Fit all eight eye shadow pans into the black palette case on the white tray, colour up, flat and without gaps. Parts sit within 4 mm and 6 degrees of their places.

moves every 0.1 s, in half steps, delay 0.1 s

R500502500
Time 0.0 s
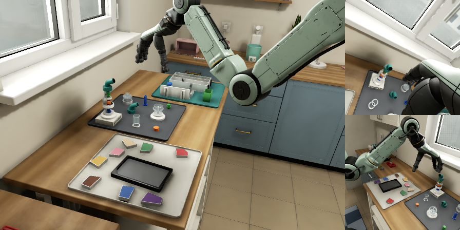C527 R485581513500600500423500563115t519487648i527625649m505626650r484626645e561575449

R500508500
R500520500e497514504
R500532500e495528505
R500532500e495530505
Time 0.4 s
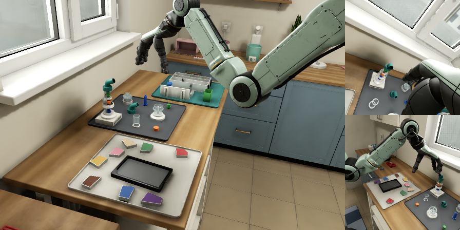C527 R485584513500600500423500563115t519487648i527625649m505626650r484626645e561577448

R498518500e495516505
R500506500
hold
hold
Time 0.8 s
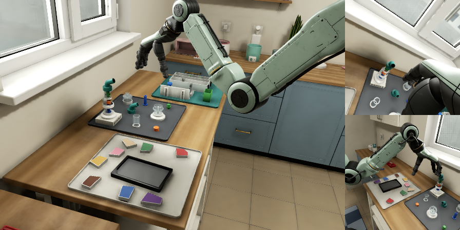C527 R485587513500600500423500563115t519487648i527625649m505626650r484626645e561581449

R500504500
hold
Rm500499500
Ri498500500m500482500r500490501
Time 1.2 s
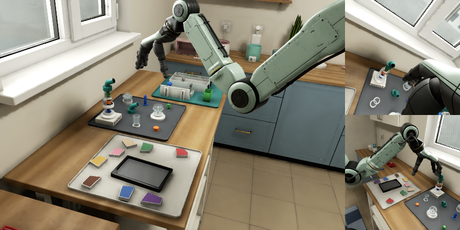C527 R485587513500600500423500563115t519487648i527625649m505626650r484626645e561581449

Ri495500500m500452485r500456495
Ri493500499m502436458r502427464
Rm503450444r503439441
Rm503477458r503471447
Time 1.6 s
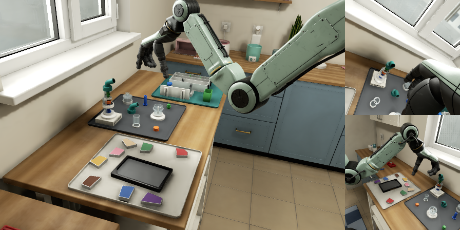C527 R485587513500600500423500563094t519487648i522625649m505575632r484577637e561581449

Rr501495473
Rm500499494r500500490
Rr500500495
hold
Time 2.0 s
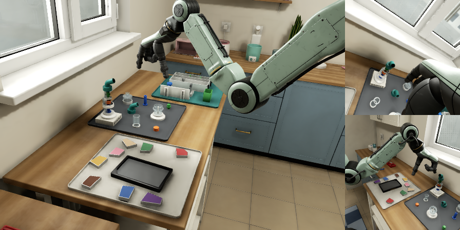C527 R485587513500600500423500563083t520487647i520625648m508552590r486548582e561581449

R499504496t500502501i500491502r500500498
R492512485498498502500t500506501i500488502
R483522467497496504500t500509501i500486501
R475536445495494503500t500511501i500489500
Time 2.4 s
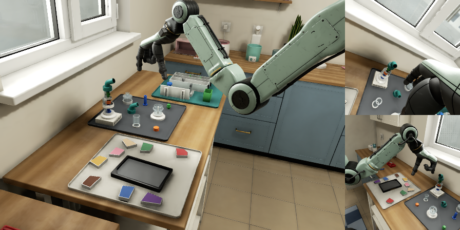C527 R484588512499600499422500563077t520489648i520617650m508552589r486548580e561582448

R466548425493494505500t500509501i500490500
R460556412491492507500t500506499i500490495
R457560405491490507500t500505498i500489489
R457560405490490509500t500507499i501490485
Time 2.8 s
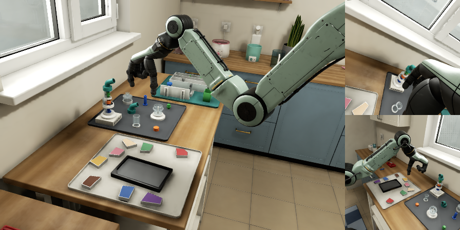C527 R476599493496600493419500558055t520502649i520599647m508552589r486548580e563587439

R457560407488490508500t500508499i502491486
R457560407489492506500t500509495i502492491
R455560405489492506500t501510487i501497496
R457562405488490508500t502511482i501497499
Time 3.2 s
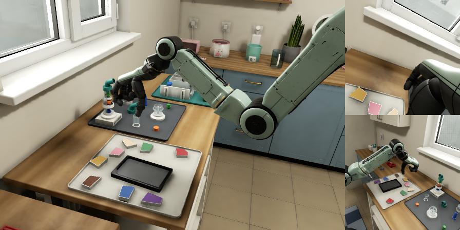C527 R466612472492599485415501552038t520513646i522587630m508552589r486548580e567591429

R457560407488490508500t501510485i500497500
R457560407489492506500t501509492
R455558407489492506500t499502501i500496499r500500499
R455560407488490508500t500496502i500500501r500501500
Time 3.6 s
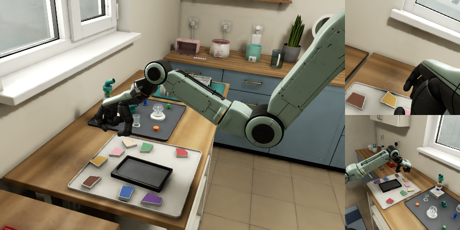C527 R456625450489596476411501546023t522526629i523584630m508552589r486548580e568593422

R457560409488490508500t500499499i500501500r500500501
R461554416491492507500t501502498r500500501
R467546430491494505500t501504498
R476532451493496503500i500499500
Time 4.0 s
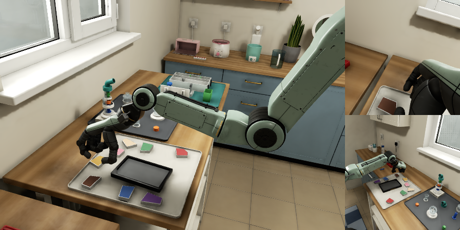C527 R446637430487594468408500540024t522525629i523584630m508552589r487548580e567593418

R485520471495498503500t500507498i501493498m500500498r500500498
R492508488t500502500i500500501m500500501r500500499
Ri500502501m500500501
Rt500498501r500500501
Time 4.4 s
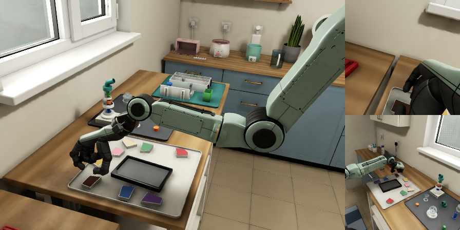C527 R444641424486593465408500538018t522530628i523582630m508552589r487548579e565592416

hold
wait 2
R500504500
hold
hold
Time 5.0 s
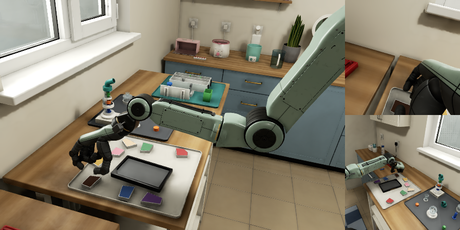C527 R444641424486593465408500538020t522528629i523584631m508552590r487548580e565593416

R499528504
R499552504
R500552502
R500542502
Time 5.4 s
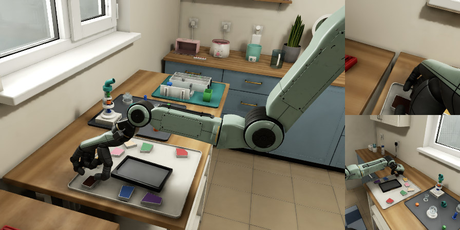C527 R444648425486593465408500538021t522528629i523584631m508552590r487548580e565592416

R502532502
R500522500
R500516500
R500512500
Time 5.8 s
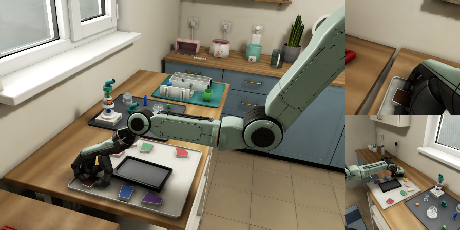C527 R444654425486593465408500538021t522528629i523584631m508552590r487548580e564592417

R500508500
hold
hold
R500498500i499501500
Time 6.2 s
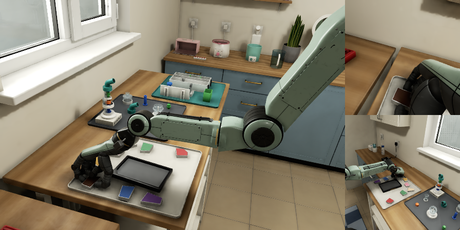C527 R444654425485593465408500538021t522528629i523584630m508552590r487548580e564592417

R500490500
R498488500
hold
hold
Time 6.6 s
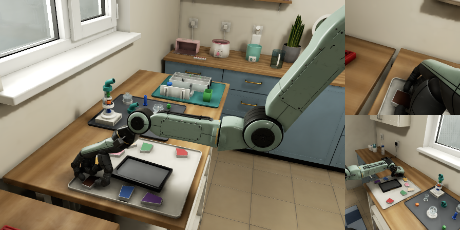C527 R443652425486593465408500538021t522528629i522585630m508552590r487548580e564592417

R500502500t500502500i500498500
Rt500505500i501495500
hold
Ri501495500
Rt500498500i500499500
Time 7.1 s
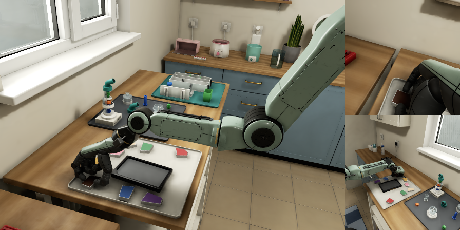C527 R443652425486593465408500538015t522532629i523581631m508552590r487548580e564592417

Rt500500499i500497499m500500499r500500499
Rt500503498i500495497m500500496r500500496
Rt500507498i501492497
R500500500m500500496r500500496
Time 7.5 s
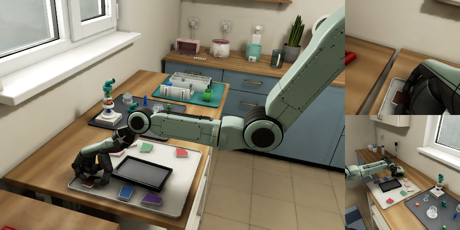C527 R444652425486593465408500538016t522531629i523580630m508552587r487549577e564592417

R500484500m500500496r500500497
R502468500m500500496r500500497
R514472500t501508497m500500496r500501497
R532484501m500500496r500501497
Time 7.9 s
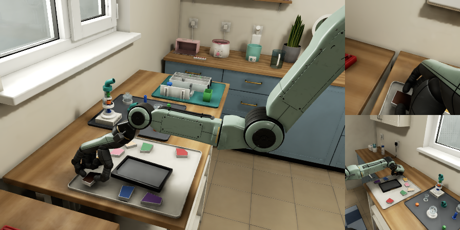C527 R444647425485593465408500538015t522531629i523579630m508552582r487549573e565592416

R558492504
R580494506500498500500m500500497r500501497
R596500506500496500500
R604502508m500501498r500501498
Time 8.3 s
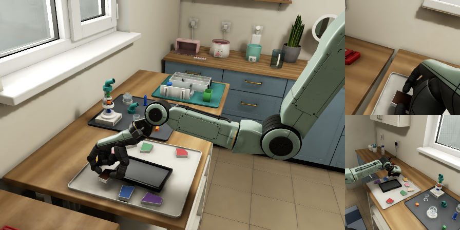C527 R459645426485593466407499538015t523531629i523579631m508553578r486550570e577597414

R606504508500496498500
R604504508m500501498r500501499
R598506507498496500500
R588506505
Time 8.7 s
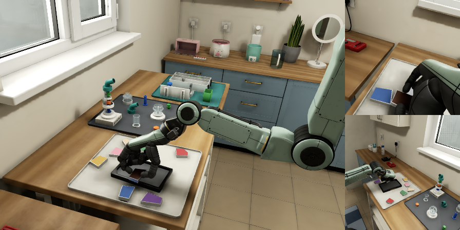C527 R482645428486593466407499536016t523531629i523579631m508554576r486551568e597600409

R564506505
R538508502500498498500
R516508501
hold
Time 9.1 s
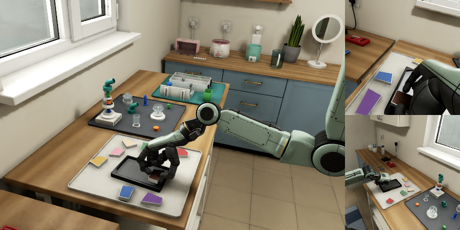C527 R494646428487593465406499534016t523531629i523579631m508554575r486551568e609600404

hold
hold
R500508500
R502514502498500500500
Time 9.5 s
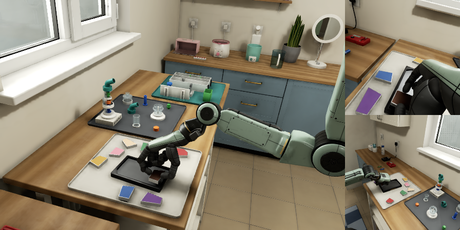C527 R494646428487593465406500534016t523531629i523579631m508554575r486551568e609600404

R502516502
R500514500
R501512496
R501510496t500506497i501494498
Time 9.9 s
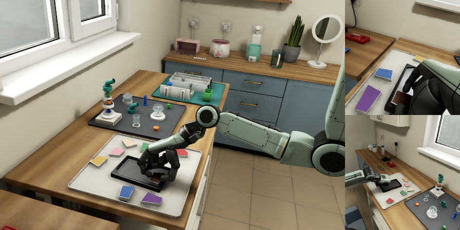C527 R495649428487592464406500534016t523531629i523579631m508554575r486551568e609600404

Rt500502499i500498499
Rt500499500i500501500
R500502500
Rt500498500i500501500
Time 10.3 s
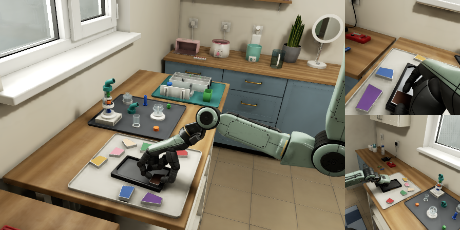C527 R495650428487593464406500534016t523531629i523580631m508554575r486551568e609600404

Rt500497500i500504500m500499504r500499503
Rt500498500m500499507r500498507
Rm500501508r500497508
Rm500500507r500498507
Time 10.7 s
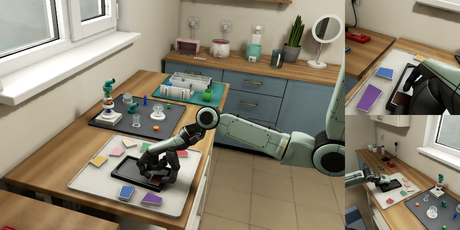C527 R495649428487593464406500534021t522528629i523584631m508553581r487550573e609600404

R500500500m500500507r500499505
R500498500m500499505r500500503
R502488500
R501480494502500500500t500499500i500501500m500500501
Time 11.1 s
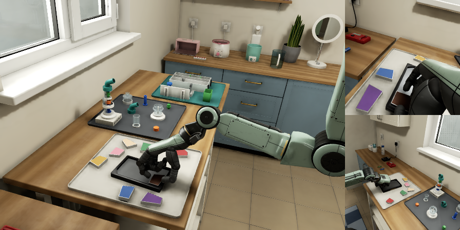C527 R495649428487593464406500534021t522528629i523584631m508553589r487548579e609600404

R496484467509498497500t500495500i499505500r500500501
R492488438515496494500t499492503i498508503
R490494425519496493500t496492506i498508506
R490500425519498493500
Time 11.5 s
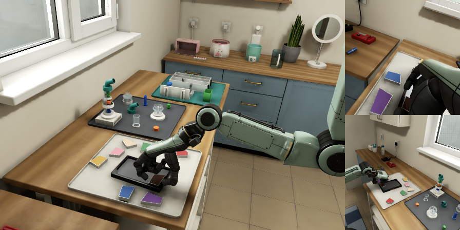C527 R494645419490596472406500533030t522522631i522590633m508553589r487548580e611600404

R493504436517498495500
R496504465509498497500
hold
Rt502500500
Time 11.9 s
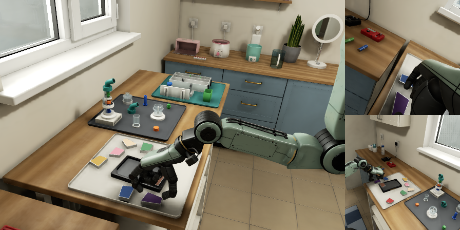C527 R493645408494598482405500532035t518519635i521594637m508553589r487548580e612600406

hold
R500510500
R500530498
R502540498
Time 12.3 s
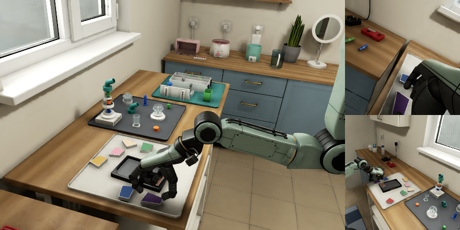C527 R493646408494598482405500532035t520519635i521594637m508553589r487548580e612600406

R502530500
R500516502t501503496i501498496
Rt501505494i501495494
hold
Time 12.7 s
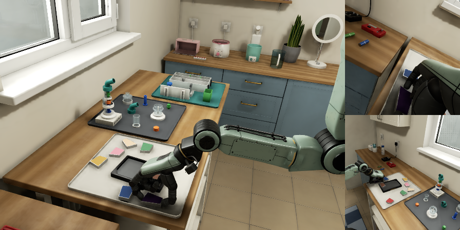C527 R493652408494598482405500532033t521520633i521592634m508553589r487548580e612600406

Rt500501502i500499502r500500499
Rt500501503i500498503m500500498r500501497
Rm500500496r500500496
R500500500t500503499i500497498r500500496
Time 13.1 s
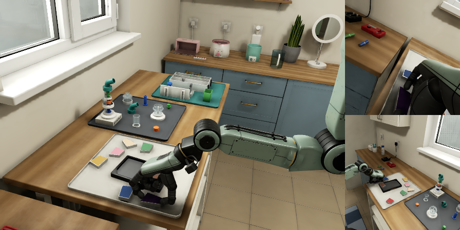C527 R493651408494598482405500532030t521522633i521590634m508553588r486549578e612600406

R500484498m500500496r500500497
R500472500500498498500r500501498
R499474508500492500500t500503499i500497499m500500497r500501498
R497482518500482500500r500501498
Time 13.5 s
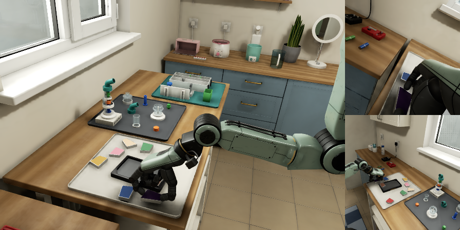C527 R493647409494598482405500530028t521524632i522588632m508553583r486549574e612600406

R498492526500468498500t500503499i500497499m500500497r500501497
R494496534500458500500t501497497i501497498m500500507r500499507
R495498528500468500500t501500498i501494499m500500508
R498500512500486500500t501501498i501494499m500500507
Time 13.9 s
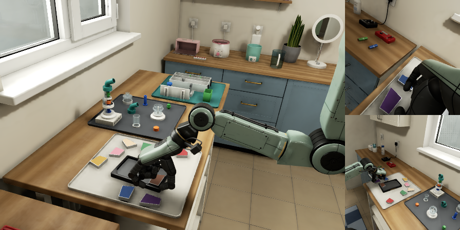C527 R492645415499598481400500506024t522525629i523584631m508552585r487549576e607600406

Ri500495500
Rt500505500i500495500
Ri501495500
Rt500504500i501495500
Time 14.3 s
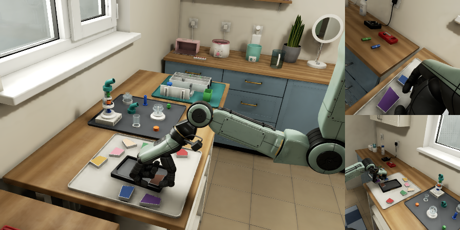C527 R492644415500598481400500503017t522529629i523577631m508552589r486549580e605600406

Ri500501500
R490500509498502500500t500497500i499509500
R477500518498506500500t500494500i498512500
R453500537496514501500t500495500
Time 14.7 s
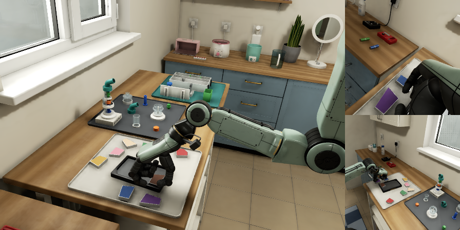C527 R491644416499598480400500504018t522530629i523580631m508552589r486549580e604600407

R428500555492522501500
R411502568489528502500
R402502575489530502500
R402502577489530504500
